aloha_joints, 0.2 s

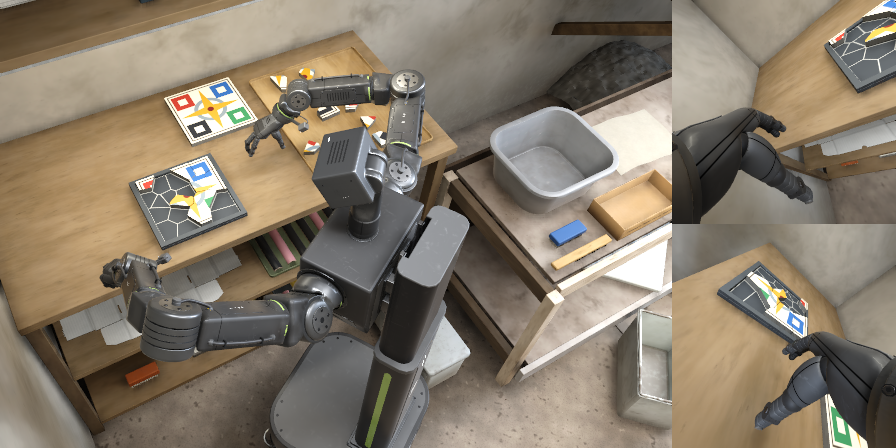R joints 104 76 -112 107 104 -46 -22, 494 -304 68, 1 0 -100, 69 72 0, 81, tips 13 -8 104, 20 87 105, 6 88 105, -8 33 55, -18 33 50. L joints -33 134 16 116 78 -25 57, 518 269 110, 0 -1 -100, -98 18 0, 79, tips 13 7 104, 20 -85 106, 5 -85 105, -8 -34 55, -18 -33 50. Torso joints 637. Base. Camera -241 790 1492, 25 -54 -80, -87 -48 6
[-0.569, 2.336, 0.272, 2.033, 1.367, -0.441, 1.000, 0.98, 0.013, 0.007, 0.104, 0.020, -0.085, 0.106, 0.005, -0.085, 0.105, -0.008, -0.034, 0.055, -0.018, -0.033, 0.050, 1.821, 1.330, -1.960, 1.871, 1.810, -0.794, -0.391, 1.00, 0.013, -0.008, 0.104, 0.020, 0.087, 0.105, 0.006, 0.088, 0.105, -0.008, 0.033, 0.055, -0.018, 0.033, 0.050, 0.637, 0.000, 0.000, 0.000]

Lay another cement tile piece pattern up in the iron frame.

[-0.567, 2.337, 0.272, 2.032, 1.372, -0.441, 0.997, 0.98, 0.013, 0.007, 0.104, 0.020, -0.084, 0.106, 0.005, -0.085, 0.105, -0.008, -0.034, 0.056, -0.018, -0.033, 0.049, 1.822, 1.441, -1.942, 1.739, 1.983, -0.918, -0.723, 1.00, 0.013, -0.008, 0.104, 0.020, 0.087, 0.106, 0.006, 0.088, 0.105, -0.008, 0.033, 0.055, -0.018, 0.033, 0.050, 0.636, 0.000, 0.000, 0.000]
